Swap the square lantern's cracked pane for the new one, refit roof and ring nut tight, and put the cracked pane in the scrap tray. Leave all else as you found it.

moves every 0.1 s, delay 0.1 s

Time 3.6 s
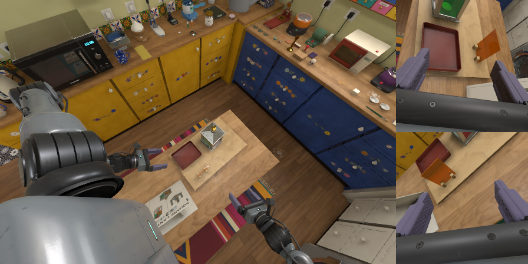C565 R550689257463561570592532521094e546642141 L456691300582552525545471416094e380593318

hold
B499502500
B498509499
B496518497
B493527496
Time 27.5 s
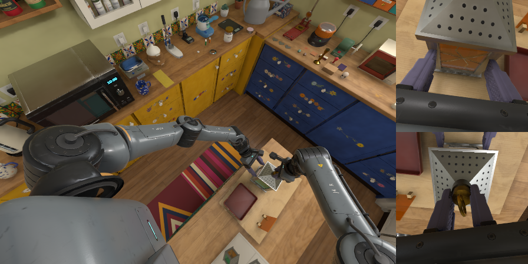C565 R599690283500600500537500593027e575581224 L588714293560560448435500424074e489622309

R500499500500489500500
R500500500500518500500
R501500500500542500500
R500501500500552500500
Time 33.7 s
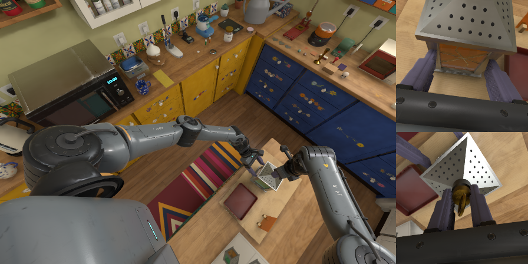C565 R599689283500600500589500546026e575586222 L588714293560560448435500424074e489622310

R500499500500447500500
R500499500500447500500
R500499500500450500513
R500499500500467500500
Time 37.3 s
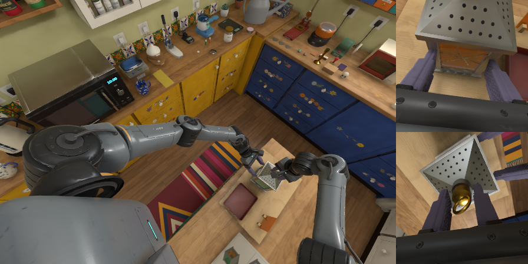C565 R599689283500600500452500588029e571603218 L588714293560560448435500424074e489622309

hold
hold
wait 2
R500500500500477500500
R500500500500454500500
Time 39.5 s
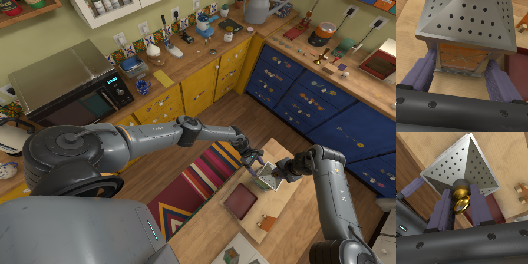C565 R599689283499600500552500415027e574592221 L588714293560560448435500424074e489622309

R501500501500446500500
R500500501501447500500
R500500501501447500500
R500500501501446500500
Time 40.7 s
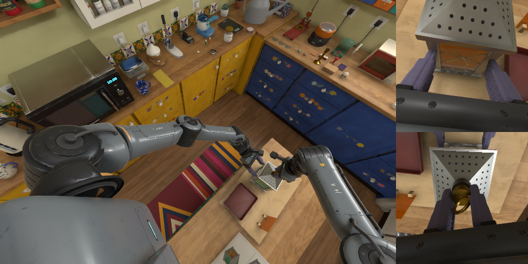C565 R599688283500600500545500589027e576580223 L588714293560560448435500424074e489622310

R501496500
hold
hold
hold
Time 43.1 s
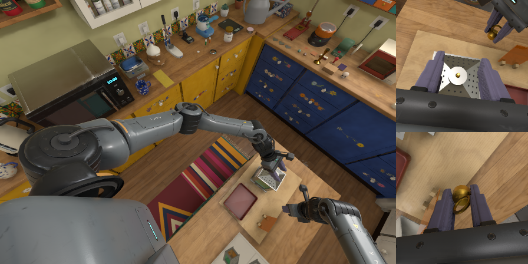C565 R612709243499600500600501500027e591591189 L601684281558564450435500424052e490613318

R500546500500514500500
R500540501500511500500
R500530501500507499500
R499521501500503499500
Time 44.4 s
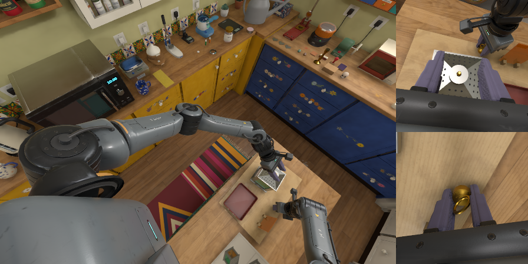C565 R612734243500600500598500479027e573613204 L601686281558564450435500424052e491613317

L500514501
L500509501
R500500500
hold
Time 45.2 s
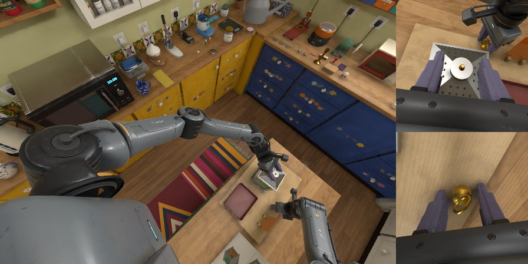C565 R612734243500600500598500479046e573613204 L601692282558564450435500424052e492615314

hold
hold
L500500500500500500460
L500500500500500500468
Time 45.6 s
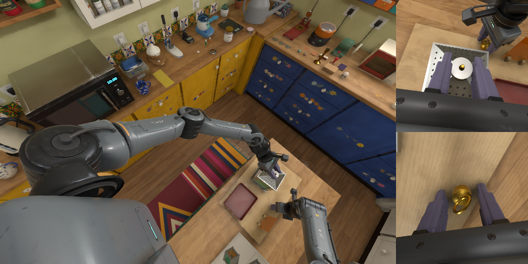C565 R612734243500600500598500479046e573613204 L601692282558564450435500424031e492615314

hold
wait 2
R500495500500500500474 L500497500
R500489500 L500494500
R500479500501501499500 L501489500
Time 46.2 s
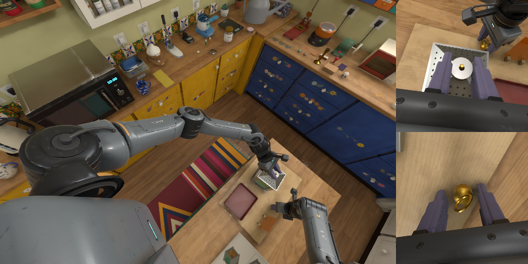C565 R612732243500600500598500479046e575612203 L601692282558564450435500424031e492615315

R496471502 L500484500
R492463506503502498500 L500475500e492496510
R485459510505504497500 L500467503
R479458513506506496500 L502463508500500500500
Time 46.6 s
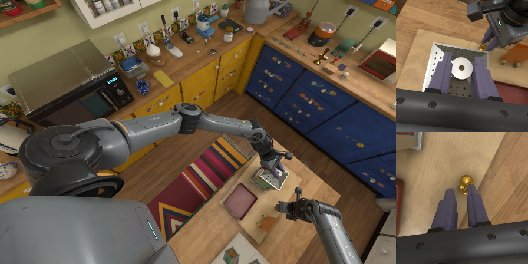C565 R609718245503600504597498476020e586603191 L601683282558564450435500424031e490614318

R473459517508507495500 L504462517
R469460520510508494500 L505467529
R468462521511509493500 L507476538
R468464523512509493500 L508485546
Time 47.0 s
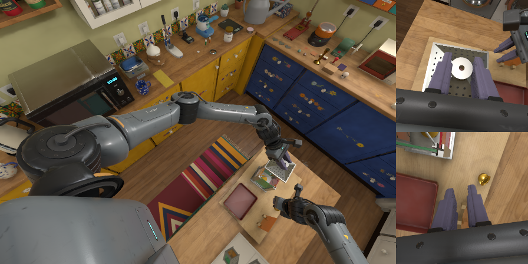C565 R598700252513598516593493465020e592594178 L602668291558564450435500424031e489607325

R470466525512509493500 L509490549
R474470528513509494500 L509493546
R479475532514509494500 L508494539
R488484536514508494500 L506496528
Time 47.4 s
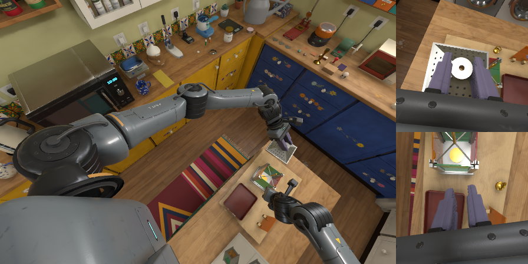C565 R586685264527591532587492451020e593593176 L606663312558564450435500424031e495597325

R497493540514508494500e495507518 L504498518
R507504540513507495500 L502499509
R513513539512506496500
R515521532509505497500
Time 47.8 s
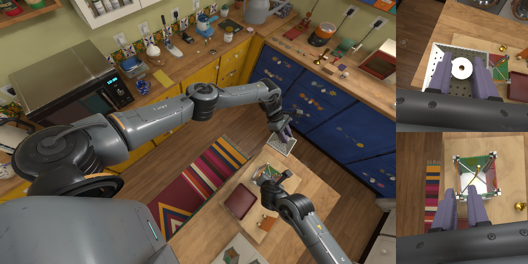C565 R586684281538581545579496439020e591596183 L607663319558564450435500424031e503592320

R516525526507503498500
R513525518505501498500
R508521510503501499500
R504515504
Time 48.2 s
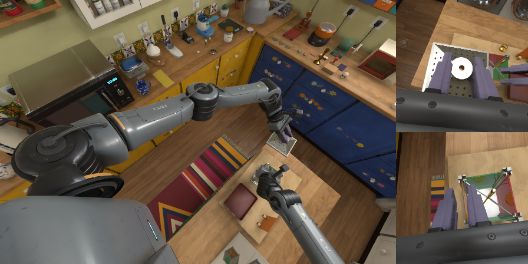C565 R592694291543575550576500435020e586602191 L607663318558564450435500424031e503592320

R502510501
R501505501
hold
hold
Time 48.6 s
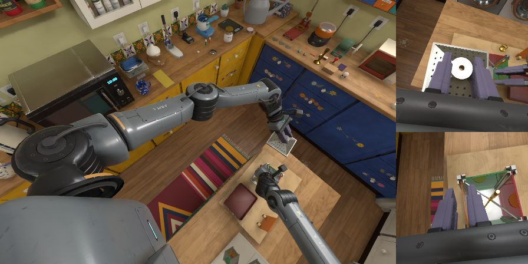C565 R592697292543575551576500435020e584604193 L607663318558564450435500424031e502592320

hold
R500505499
R500510499
R499514500
R499516500
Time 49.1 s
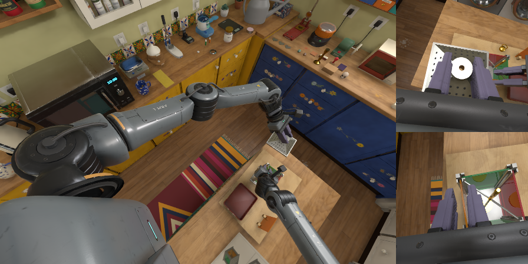C565 R592700292543575551576500435020e584605193 L607663318558564450435500424031e502592320

R500513499
R500508500
R500504500
hold
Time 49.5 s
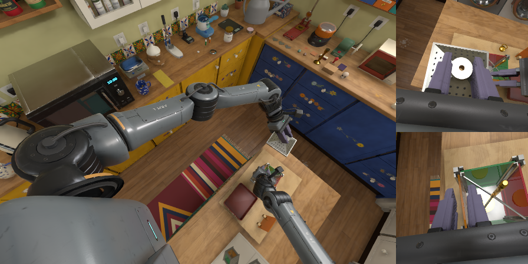C565 R592705292543575551576500435020e582608195 L607663318558564450435500424031e502592320

hold
R500500500500500500480
hold
hold
hold
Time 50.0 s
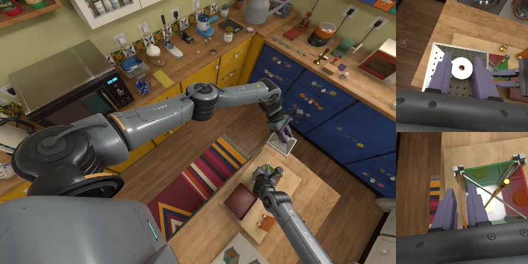C565 R592706292543575551576500435020e581608195 L607663318558564450435500424031e502592320

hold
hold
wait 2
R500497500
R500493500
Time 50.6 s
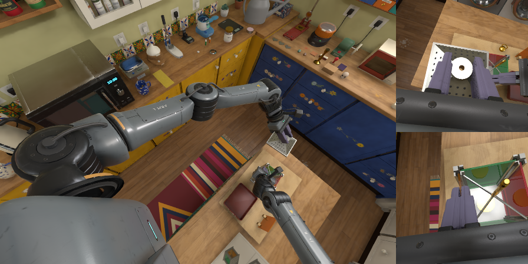C565 R592706292543575551576500435002e581608195 L607663318558564450435500424031e502592320

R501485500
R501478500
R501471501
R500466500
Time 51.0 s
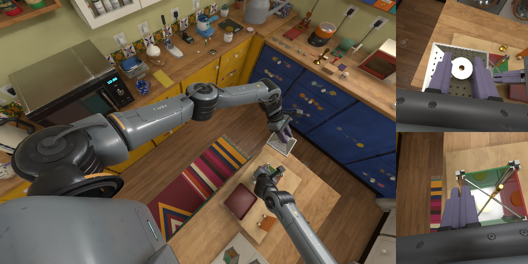C565 R592699292543575551576500435004e584605193 L607663318558564450435500424031e502592320

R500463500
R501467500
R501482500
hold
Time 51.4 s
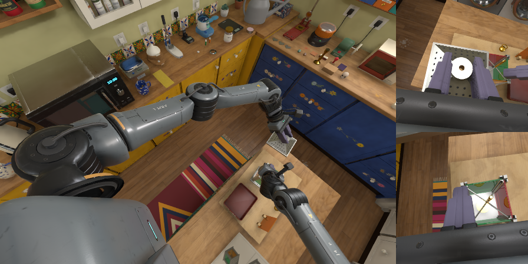C565 R592684292543575551576500435000e588599189 L607663318558564450435500424031e502592320

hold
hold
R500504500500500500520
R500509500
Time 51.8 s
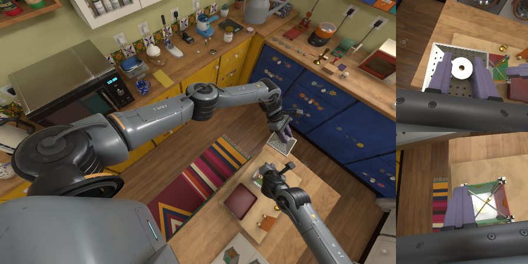C565 R592683292543575551576500435000e588599188 L607663318558564450435500424031e502592320

R500515500
R500520501
R499523500
R500521500
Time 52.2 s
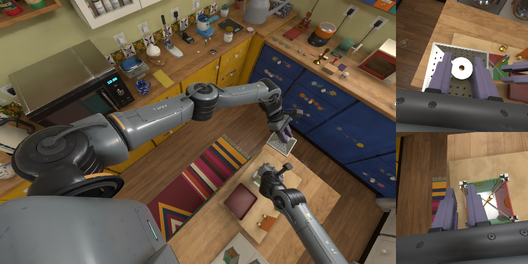C565 R592689292543575551576500435020e587601190 L607663318558564450435500424031e503592320

R500517500
R500511501
R500505500
hold
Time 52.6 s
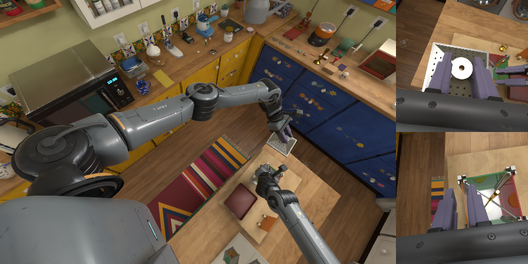C565 R592697292543575551576500435020e584604192 L607663318558564450435500424031e502592320

hold
hold
R500505500
R500510500
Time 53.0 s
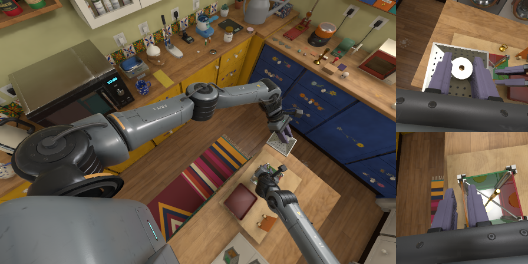C565 R592697292543575551576500435020e584605192 L607663318558564450435500424031e502592320

R499514500
R500516500
R500513500
R500508500
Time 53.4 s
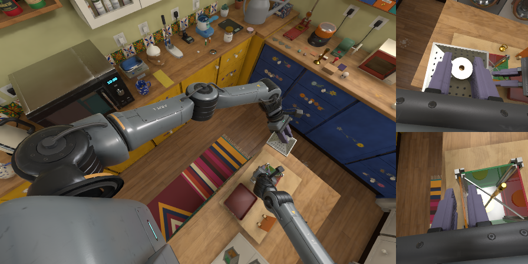C565 R592704292543575551576500435020e582607194 L607663318558564450435500424031e502592320

R500504500
hold
hold
R500499500500500499480
hold
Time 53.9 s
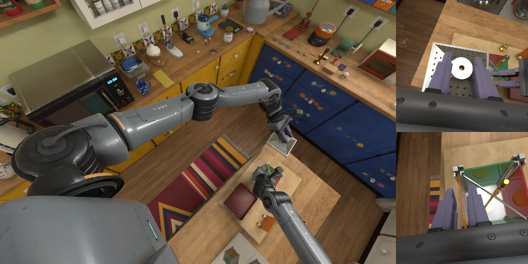C565 R592705292543575551576500435020e581608194 L607663318558564450435500424031e502592320

hold
hold
hold
hold
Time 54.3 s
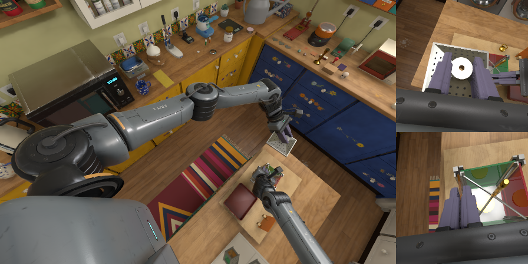C565 R592705292544574551576499435003e581608194 L607663318558564450435500424031e502592320

hold
hold
R500498500
R500494500
R500486500
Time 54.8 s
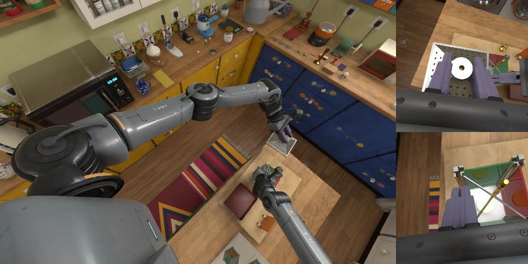C565 R592705292544574551576499435002e581608194 L607663318558564450435500424031e502592320

R500478500
R501470500
R501465500
R501463500
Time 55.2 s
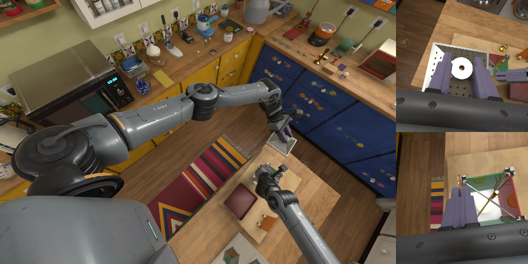C565 R592694292543574551576500435002e585604191 L607663318558564450435500424031e502592320

R500463501
R500465500
R501468500e507486495
R501477500
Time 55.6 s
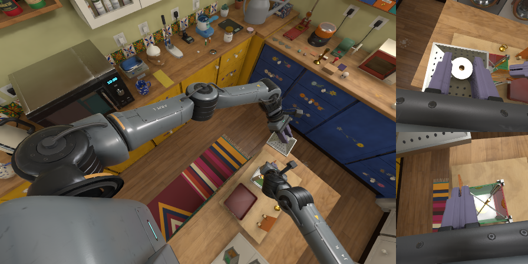C565 R592678292543574551576500435002e589598187 L607663318558564450435500424031e502592320

R500486501500500500500
R499494500
hold
hold
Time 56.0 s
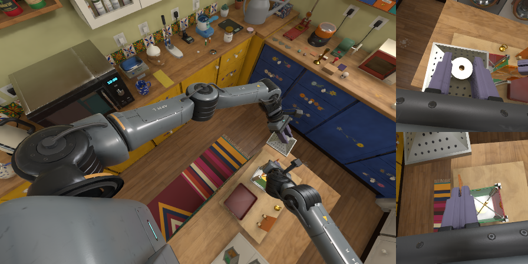C565 R592673292543574551576500435002e590595187 L607663318558564450435500424031e503592320

hold
R502494497501501501500
R504486493501503501500
R508476484502507501500
R510469476503510502500
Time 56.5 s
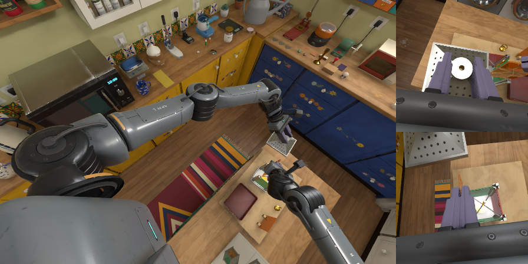C565 R593670290544574551575501434002e591595185 L607663318558564450435500424031e503592320

R513468468504513503500
R513471466505516503500
R509479466506517502500
R505486469506518502500
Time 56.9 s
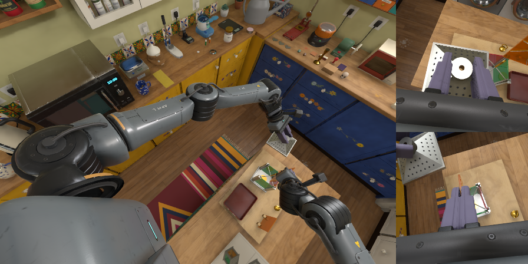C565 R598656277550573547561509421002e593593174 L607663318558564450435500424031e503592320

R500494473507518502500e498508494
R496502477507517502500
R491509480508517502500
R487515483509517501500
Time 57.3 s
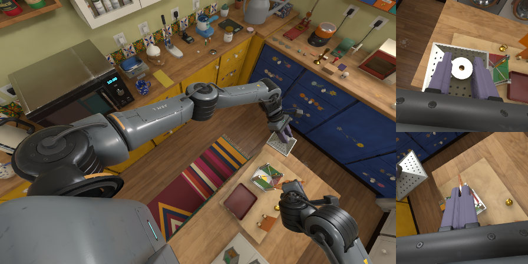C565 R598652265559570540538519410002e592596169 L607662318558564450435500424031e502592320

R486518487508515500500
R486519491507513500500e472548501
R486521491507513501500e468549492
R481528489508514500500e479530491
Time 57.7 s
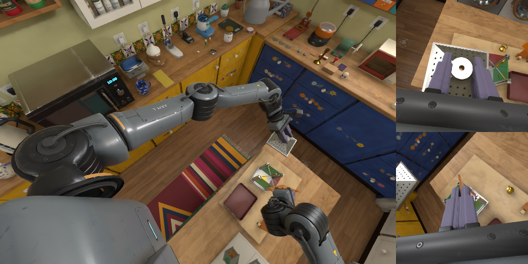C565 R593659259567566534517531407002e584611170 L608662319558564450435500424031e502592320

R478530491510515499500e492511498
R477532491511515499500
R477533491511515499500
R477533492511515499500
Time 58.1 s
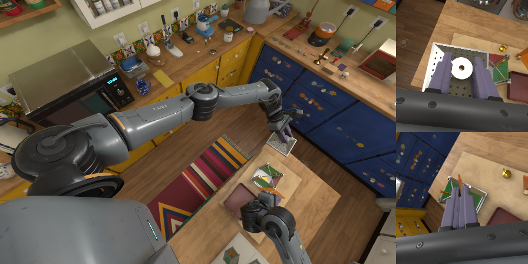C565 R584672254574561528496545411002e578620170 L607663318558564450435500424031e503592320

R476533492512514499500
R476533491512513499500
R476533491512513498500
R476533492513513498500
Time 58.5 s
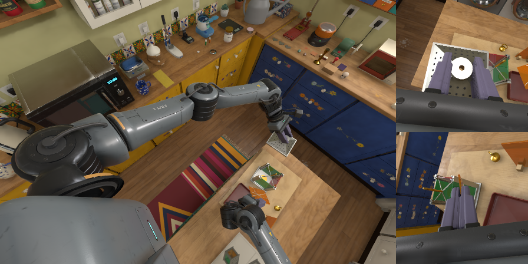C565 R574687251581555521479560423002e574624177 L607663318558564450435500424031e503592320

R477533492513512497500
R480533492512511497500
R482533493511509497500
R487531494510506497500
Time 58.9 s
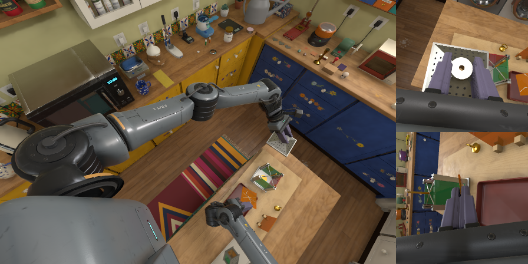C565 R564702247587548516469575441002e566630186 L607663318558564450435500424031e503592320

R492528496508503497500
R497525497505501498500
R498520498504500499500
R499513498503500499500
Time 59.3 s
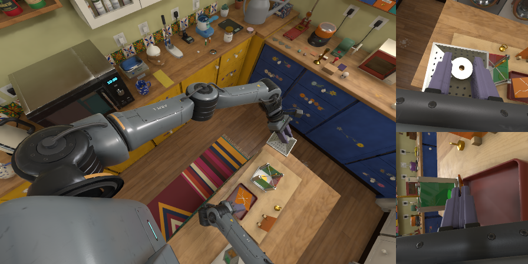C565 R560715245590541516470583453002e558632195 L607663318558564450435500424031e503592320

R500508499
R500504500500500499500
hold
hold
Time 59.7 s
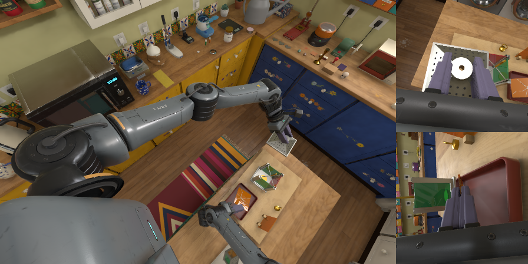C565 R560719244590539517472585455002e555633198 L607663318558564450435500424031e502592320

hold
hold
R501500501500500500520
R501501501500500500540
R501502502
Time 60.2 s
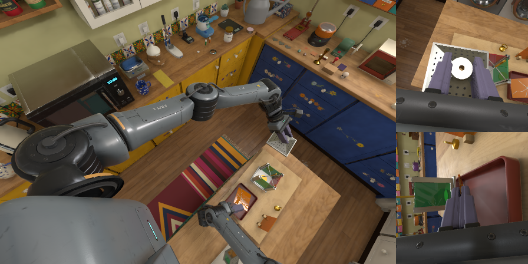C565 R560719245590539517472585455002e555633198 L607663318558564450435500424031e502592320

R501502502
hold
R500500501500500500488
R498498500
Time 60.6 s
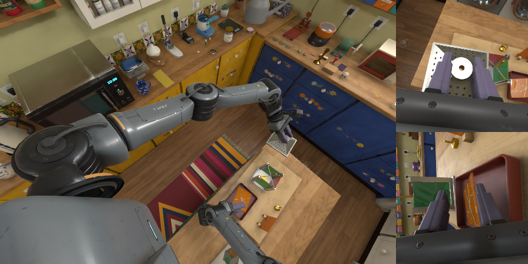C565 R560720245590539517472585455042e554633199 L607663318558564450435500424031e503592320

R495496499
R493494498499499501500
R491492497497499501500
R492489495495497501500
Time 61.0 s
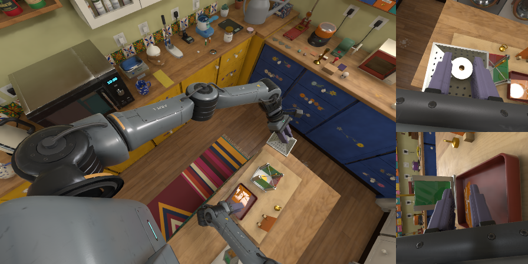C565 R558718245590540517471584455026e555633198 L607663318558564450435500424031e502592320

R494488495492495503500
R502487494489494504500
R507487494487492504500
R511487494486490504500
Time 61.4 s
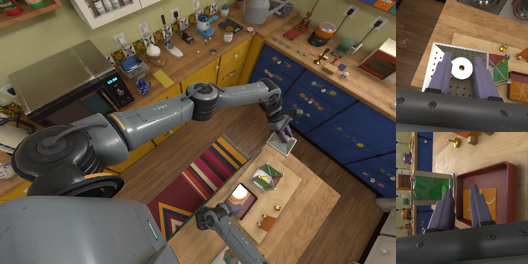C565 R556713243587546518471577443026e560632192 L607663318558564450435500424031e502592320

R513488495486490504500
R515489495486489504500
R514489494487488504500
R515489494487488504500
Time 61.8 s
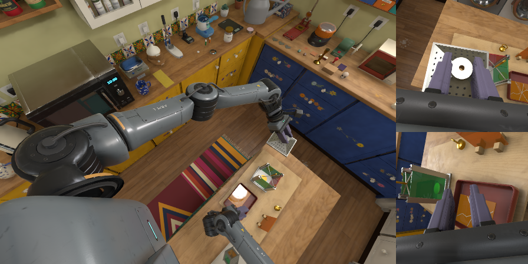C565 R561708240580556521478561424026e569628184 L607663318558564450435500424031e502592320

R514490494487488504500
R514490494487488504500
R514490494487487505500
R514490496488486505500
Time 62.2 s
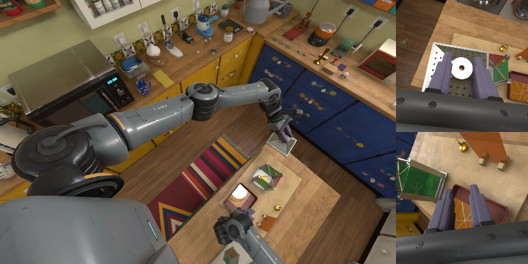C565 R567703237573565523490543410026e577620180 L607663318558564450435500424031e502592320

R514490496489486504500e523457523
R514490495489486503500
R515491494489486503500
R515492493489485504500e516442518
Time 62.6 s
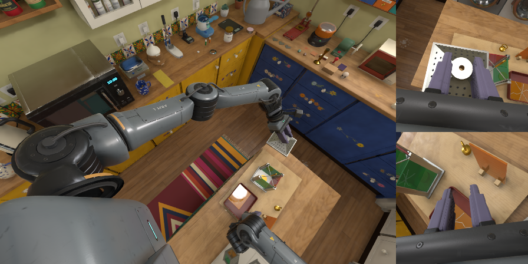C565 R573698235563573526509526404026e587601188 L607663319558564450435500424031e502592320

R514492493490485504500e514449503
R514492494491484504500e511456493
R514493495491484504500e511467480
R514494495491484504500e512479465
